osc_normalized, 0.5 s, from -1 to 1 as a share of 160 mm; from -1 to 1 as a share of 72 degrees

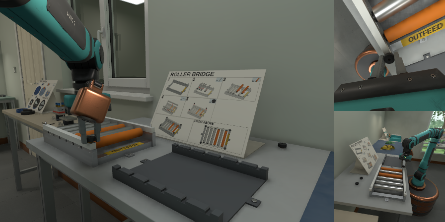R 461 213 78, 0 0 -100, 84 -54 0, 25. Camera 14 -207 248, 91 39 -16, 39 -92 -1

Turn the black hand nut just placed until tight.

[0.000, 0.002, 0.000, -0.003, -0.006, -0.021, 0.99]
